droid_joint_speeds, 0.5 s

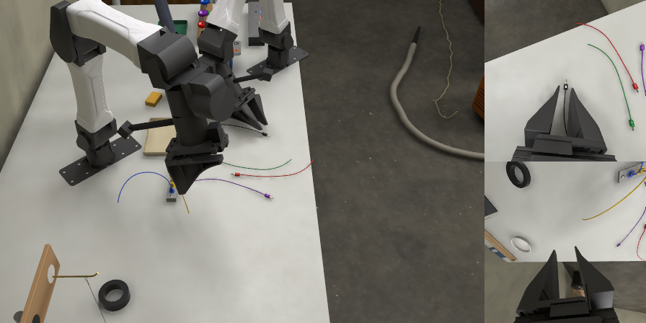R joints 10 8 83 71 97 -33, 406 -282 983, 32 -6 -94, -64 72 -27, 34. L joints 77 12 127 41 125 -91, 256 54 833, 57 12 -82, 21 -98 0, 20. Camera 974 -610 1701, -54 45 -72, 66 76 -2

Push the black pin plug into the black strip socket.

[-0.44, 0.17, -0.27, 0.03, -0.11, -0.66, 0.55, 0.00, 0.00, 0.00, 0.00, 0.00, 0.00, 0.73]
